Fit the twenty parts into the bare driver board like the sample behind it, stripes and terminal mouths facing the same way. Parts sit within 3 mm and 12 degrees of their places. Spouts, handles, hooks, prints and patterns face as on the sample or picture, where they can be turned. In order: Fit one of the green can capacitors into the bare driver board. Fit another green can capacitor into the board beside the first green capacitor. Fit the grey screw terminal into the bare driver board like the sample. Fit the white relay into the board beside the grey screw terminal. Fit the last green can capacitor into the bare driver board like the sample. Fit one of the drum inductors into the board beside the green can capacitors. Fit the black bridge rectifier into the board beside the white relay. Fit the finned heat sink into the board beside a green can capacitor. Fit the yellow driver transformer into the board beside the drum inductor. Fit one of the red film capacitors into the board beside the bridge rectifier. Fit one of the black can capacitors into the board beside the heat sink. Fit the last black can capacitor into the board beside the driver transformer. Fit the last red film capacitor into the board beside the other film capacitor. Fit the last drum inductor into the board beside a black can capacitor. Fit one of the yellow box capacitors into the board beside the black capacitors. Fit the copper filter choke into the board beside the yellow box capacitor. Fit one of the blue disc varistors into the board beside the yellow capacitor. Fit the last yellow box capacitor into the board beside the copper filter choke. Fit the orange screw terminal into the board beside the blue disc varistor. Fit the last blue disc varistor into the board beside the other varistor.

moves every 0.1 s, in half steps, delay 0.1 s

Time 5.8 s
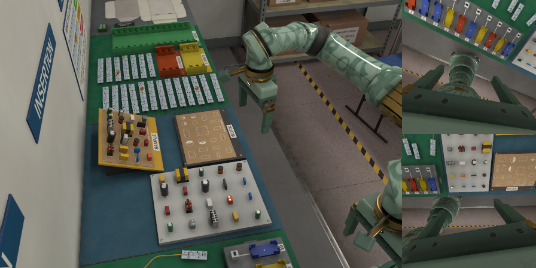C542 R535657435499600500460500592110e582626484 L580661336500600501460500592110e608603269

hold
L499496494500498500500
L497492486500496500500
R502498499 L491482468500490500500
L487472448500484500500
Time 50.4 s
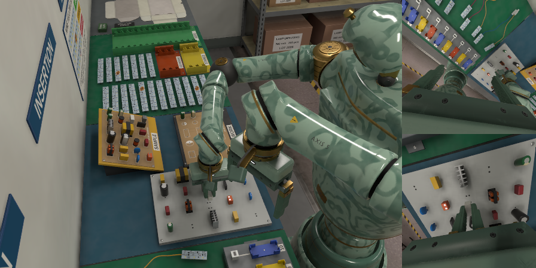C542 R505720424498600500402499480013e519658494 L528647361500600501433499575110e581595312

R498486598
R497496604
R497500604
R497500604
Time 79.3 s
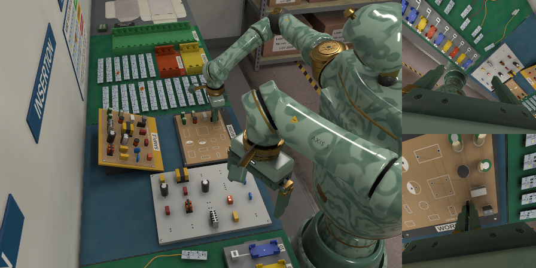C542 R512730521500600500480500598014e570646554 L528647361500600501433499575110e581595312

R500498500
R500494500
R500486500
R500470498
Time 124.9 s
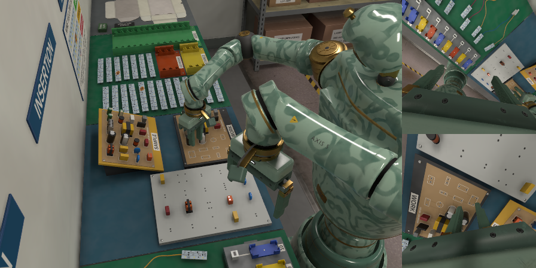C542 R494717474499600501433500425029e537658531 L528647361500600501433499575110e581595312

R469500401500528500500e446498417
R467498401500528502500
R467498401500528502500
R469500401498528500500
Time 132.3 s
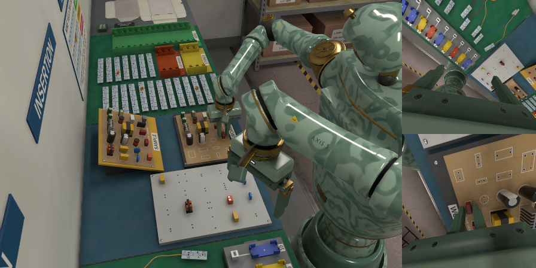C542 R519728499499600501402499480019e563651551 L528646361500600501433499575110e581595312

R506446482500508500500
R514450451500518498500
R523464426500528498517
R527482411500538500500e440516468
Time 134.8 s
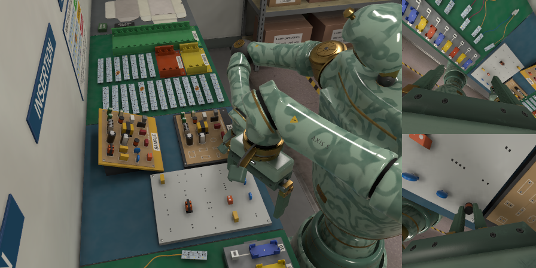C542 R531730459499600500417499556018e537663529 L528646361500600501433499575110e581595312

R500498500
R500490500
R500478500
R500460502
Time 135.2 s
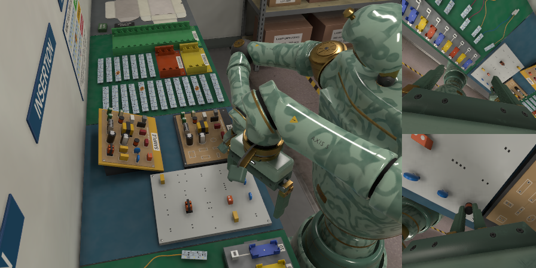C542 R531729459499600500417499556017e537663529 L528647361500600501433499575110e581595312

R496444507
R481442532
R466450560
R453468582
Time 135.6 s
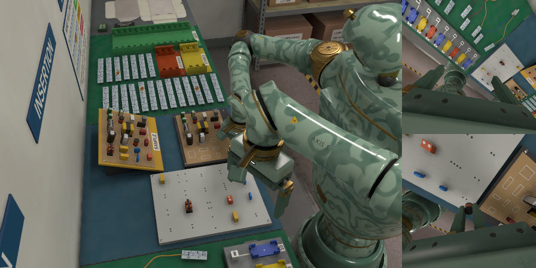C542 R528718463499600500417499556017e538656533 L528647361500600501433499575110e581595312

R445488592
R443500595
R447506592
R456518579
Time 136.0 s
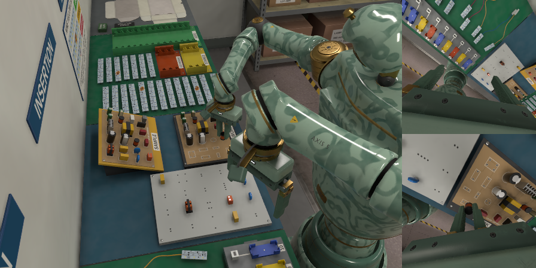C542 R517715484500600500417500556017e551651544 L528647361500600501433499575110e581595312

R464532563
R478542536
R494544510
R502534500
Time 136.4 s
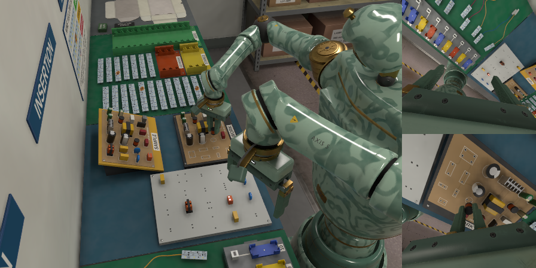C542 R511722495500600500417500556017e556651548 L528646361500600501433499575110e581595312

R501520498
R502508500
R502502500
hold
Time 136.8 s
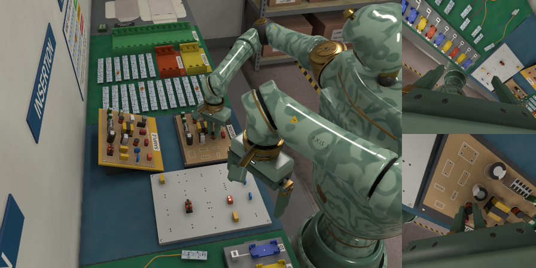C542 R511727495500600500417499556017e556652547 L528646361500600501433499575110e581595312

hold
R502502501
R502508501500498502500
R500510500
R500508498500500500500
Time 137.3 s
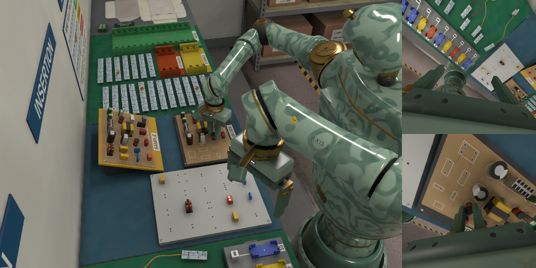C542 R511728495499600501417499555017e556653547 L528646361500600501433499575110e581595312

R500510498
R500512500
hold
R502504500
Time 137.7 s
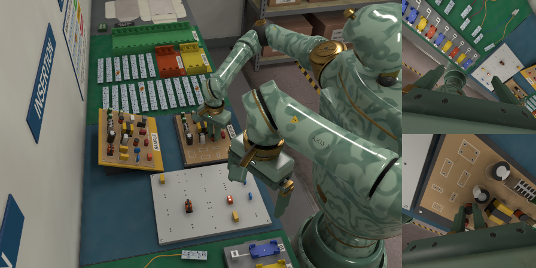C542 R511729495499600501417499555017e555653547 L528646361500600501433499575110e581595312

R502502500
hold
hold
R502502500500500500510
R502502500500500500508
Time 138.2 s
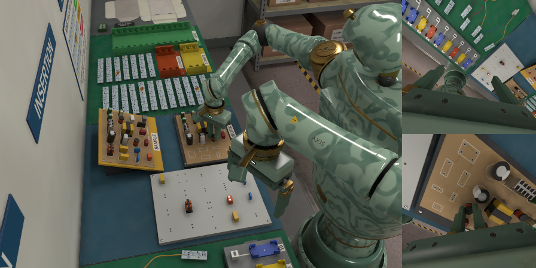C542 R511729495499600501417499555017e555653547 L528646361500600501433499575110e581595312

hold
R500500500
R500494500
R500486500
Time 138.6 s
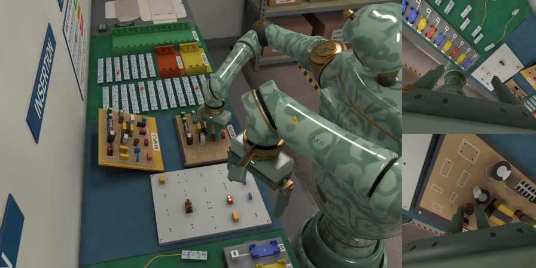C542 R511730495499600501417499555025e555654547 L528646361500600501433499575110e581595312

R500472500
R500456498
R486448485500496500500
R465452461500490500500
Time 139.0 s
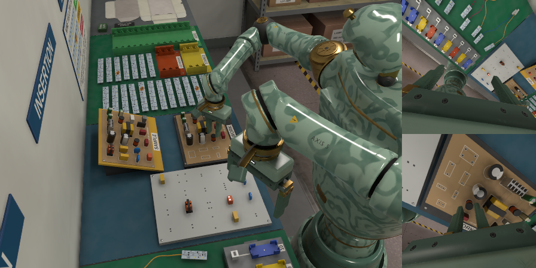C542 R510722494499600501416499555025e556652547 L528646361500600501433499575110e581595312

R448468441500482500504
R436484427500472500500e423510441
R435496423500468500500
R435498422500466500500
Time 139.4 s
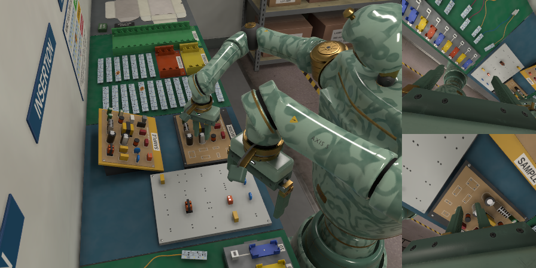C542 R498717481499600500409499541029e544653539 L528647361500600501433499575110e581595312

R433500424500466500500
R433500424500468502500
R433500422500468502500
R435500423500466502500
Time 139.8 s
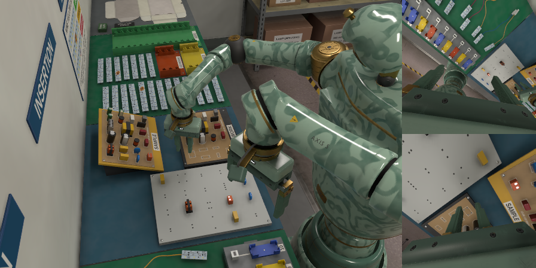C542 R484717464500600501401500517029e530656522 L528646361500600501433499575110e581595312

R439504429499466502500
R446510439499466502500
R457520453500470502500
R471528466500476502500
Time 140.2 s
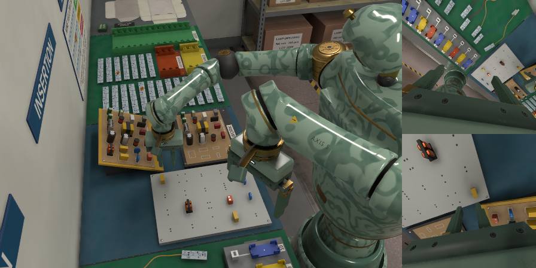C542 R471718450500600500400500491029e521659503 L528646361500600501433499575110e581595312

R485528481499482502500
R492522494499490502500
R498512499
R500506500500500502500
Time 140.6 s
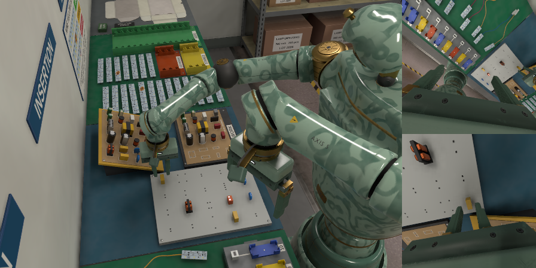C542 R468723446500600500402500480029e520662495 L528646361500600501433499575110e581595312

hold
hold
hold
R500510502
R502520501
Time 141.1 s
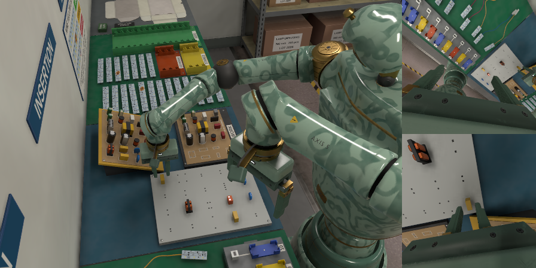C542 R468724446499600500402499480029e520663495 L528647361500600501433499575110e581595312

R502526500
R500524500
R500516500
R500508500500500500471
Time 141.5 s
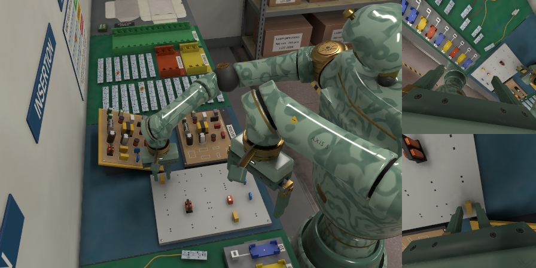C542 R468729446499600500402500481029e520665494 L528647361500600501433499575110e581595312

hold
hold
hold
R502498501
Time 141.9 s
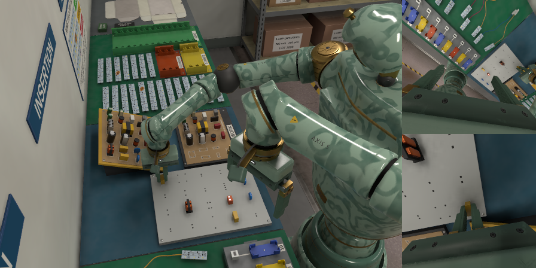C542 R467730446500600500402500481012e521666494 L528646361500600501433499575110e581595312

R502492501
R500482500
R500466500
R503452503500502500500
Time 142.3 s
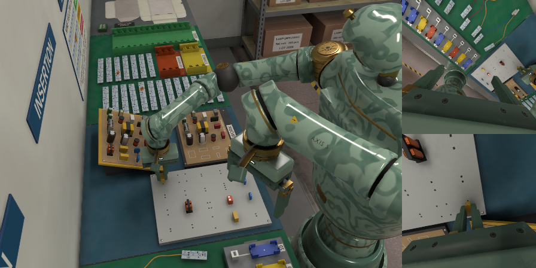C542 R468728446499600500402500480012e520665494 L528647361500600501433499575110e581595312

R517444516500514500500
R531442533500532500500
R546462550500558498500
R557482562500578498500
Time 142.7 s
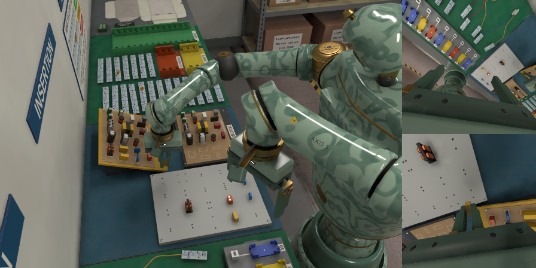C542 R472716451498600500400498497012e521659502 L528647361500600501433499575110e581595312

R562494567500588498500
R564498566500590498500
R564500566499592496500
R565500568500592498500
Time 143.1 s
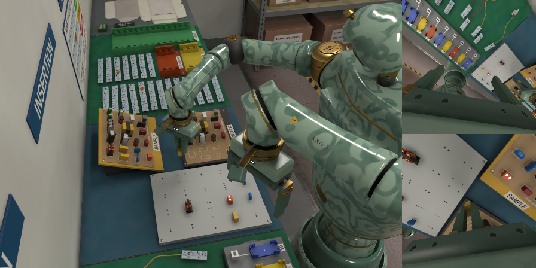C542 R485715465498600500419498559012e528655520 L528647361500600501433499575110e581595312

R563504569500588498500
R560510565500582498500
R550524551500560498500
R536538536500538498500
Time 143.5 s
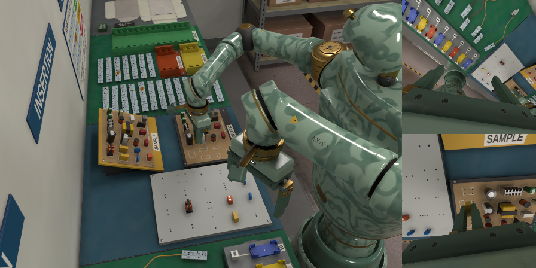C542 R498716479499600500469499595012e539652535 L528646361500600501433499575110e581595312

R519544518500518500500
R505540505e502506500
R500528500
R500514500
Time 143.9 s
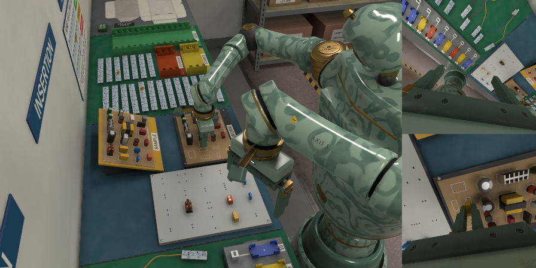C542 R501725482499600500480499598012e543653538 L528646361500600501433499575110e581595312

R502506500
hold
hold
R502504500
R502508500
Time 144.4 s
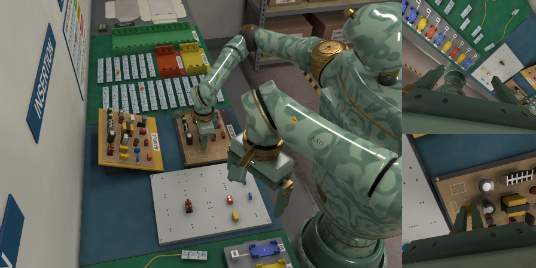C542 R501727482499600500480499598012e543654538 L528647361500600501433499575110e581595312

R500510500
R498510500
R500510500
R502512500
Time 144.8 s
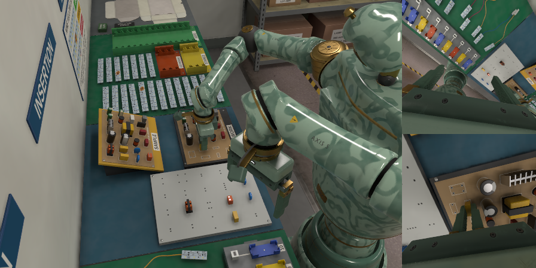C542 R501729482499600500480499598012e543655537 L528646361500600501433499575110e581595312

R502506500
R502502500
hold
hold
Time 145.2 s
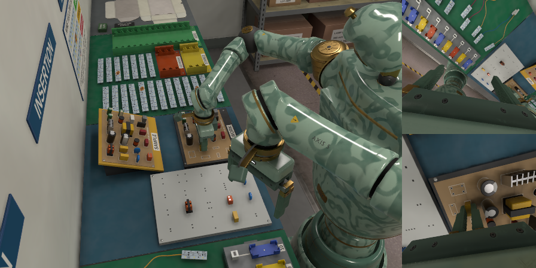C542 R501730482499600501480499598012e543655537 L528647361500600501433499575110e581595312

hold
R500502500500500500510
R500502500500500498507
hold
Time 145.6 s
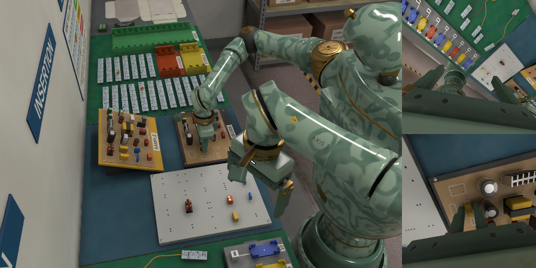C542 R501730482499600501480499598022e543655537 L528647361500600501433499575110e581595312

R502498501
R502494501
R500486500
R500472498
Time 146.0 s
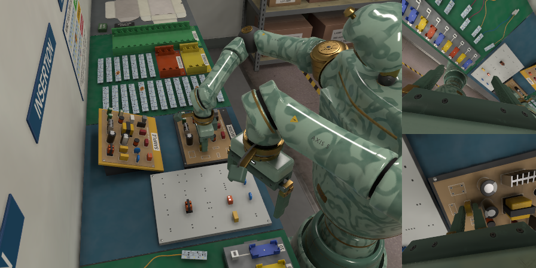C542 R501729482500600500480500598019e543655537 L528646361500600501433499575110e581595312

R500454498
R498448482500492500500
R492452451500480500500
R487466423500464500518
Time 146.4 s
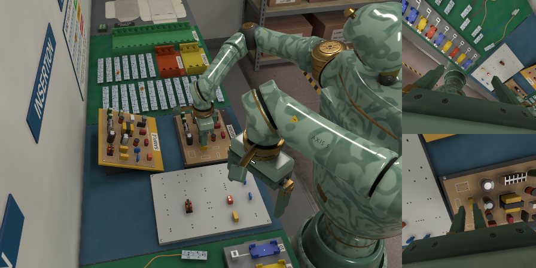C542 R501720479499600500476500597019e542652537 L528646361500600501433499575110e581595312

R485482407500448500500
R483494401500438500500
R483498401500434500500
R485500401500434500500
